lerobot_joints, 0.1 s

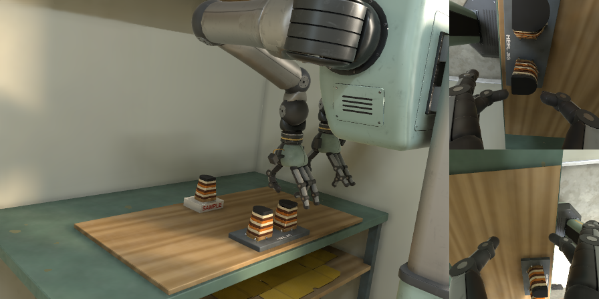R joints 104 68 -122 128 -72 -8 -33, 378 -334 139, 0 0 -100, -100 -1 0, 82, tips 0 -51 145, 23 96 135, 0 49 146, -23 101 130. L joints 96 -8 -112 105 -63 0 21, 344 -115 125, -2 -7 -100, 100 0 -2, 47, tips 0 34 130, 23 -79 145, 0 -31 132, -23 -79 145. Torso joints 808. Base. Camera -311 822 444, 69 -70 -18, -70 -71 10
{"right_j1.pos": 103.7, "right_j2.pos": 68.5, "right_j3.pos": -121.9, "right_j4.pos": 128.0, "right_j5.pos": -71.9, "right_j6.pos": -7.7, "right_j7.pos": -33.4, "right_grip.pos": 65, "right_thumb_x.pos": 0.0, "right_thumb_y.pos": -51.1, "right_thumb_z.pos": 145.0, "right_index_x.pos": 23.0, "right_index_y.pos": 95.9, "right_index_z.pos": 134.9, "right_middle_x.pos": 0.0, "right_middle_y.pos": 48.8, "right_middle_z.pos": 146.4, "right_ring_x.pos": -23.0, "right_ring_y.pos": 101.3, "right_ring_z.pos": 130.4, "left_j1.pos": 96.0, "left_j2.pos": -7.8, "left_j3.pos": -111.7, "left_j4.pos": 104.5, "left_j5.pos": -62.9, "left_j6.pos": -0.5, "left_j7.pos": 21.1, "left_grip.pos": 37, "left_thumb_x.pos": 0.0, "left_thumb_y.pos": 33.8, "left_thumb_z.pos": 130.2, "left_index_x.pos": 23.0, "left_index_y.pos": -79.2, "left_index_z.pos": 144.7, "left_middle_x.pos": 0.0, "left_middle_y.pos": -30.9, "left_middle_z.pos": 131.6, "left_ring_x.pos": -23.0, "left_ring_y.pos": -79.2, "left_ring_z.pos": 144.6, "t1.pos": 807.9, "forward.pos": 0.0, "left.pos": 0.0, "turn_left.pos": 0.0}

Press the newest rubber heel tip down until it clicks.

{"right_j1.pos": 103.7, "right_j2.pos": 68.4, "right_j3.pos": -121.9, "right_j4.pos": 128.0, "right_j5.pos": -71.9, "right_j6.pos": -7.7, "right_j7.pos": -33.3, "right_grip.pos": 65, "right_thumb_x.pos": 0.0, "right_thumb_y.pos": -51.0, "right_thumb_z.pos": 145.1, "right_index_x.pos": 23.0, "right_index_y.pos": 99.7, "right_index_z.pos": 131.4, "right_middle_x.pos": 0.0, "right_middle_y.pos": 49.1, "right_middle_z.pos": 146.4, "right_ring_x.pos": -23.0, "right_ring_y.pos": 102.9, "right_ring_z.pos": 128.9, "left_j1.pos": 97.7, "left_j2.pos": -4.6, "left_j3.pos": -111.1, "left_j4.pos": 108.4, "left_j5.pos": -63.2, "left_j6.pos": -0.1, "left_j7.pos": 21.7, "left_grip.pos": 52, "left_thumb_x.pos": 0.0, "left_thumb_y.pos": 44.6, "left_thumb_z.pos": 143.4, "left_index_x.pos": 23.0, "left_index_y.pos": -94.5, "left_index_z.pos": 135.9, "left_middle_x.pos": 0.0, "left_middle_y.pos": -41.1, "left_middle_z.pos": 144.0, "left_ring_x.pos": -23.0, "left_ring_y.pos": -95.0, "left_ring_z.pos": 135.2, "t1.pos": 807.8, "forward.pos": 0.0, "left.pos": 0.0, "turn_left.pos": 0.0}
